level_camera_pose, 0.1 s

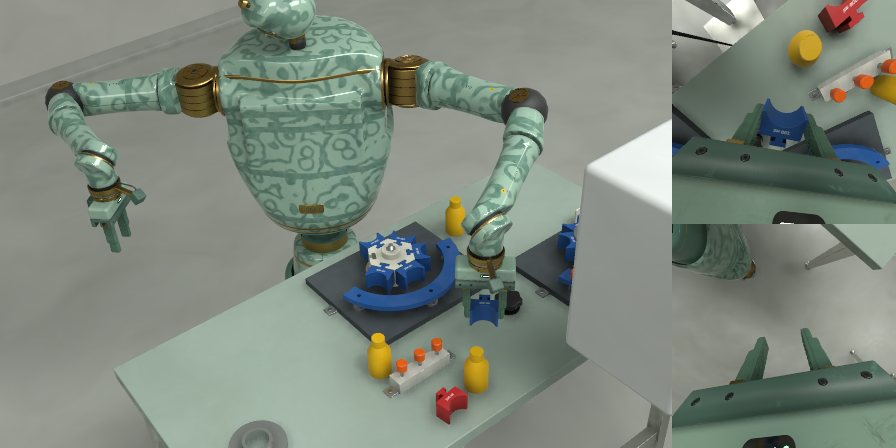R -574 1095 1477, 0 100 0, -19 0 -98, 47. L 195 1138 1218, 0 100 -2, -99 0 16, 54. Base. Camera 1244, -5 59 80, 100 8 0
R356774619500600500481500402047 L549784554500600498401500516054 B500500500

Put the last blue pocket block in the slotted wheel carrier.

L538777566500600500408500538044
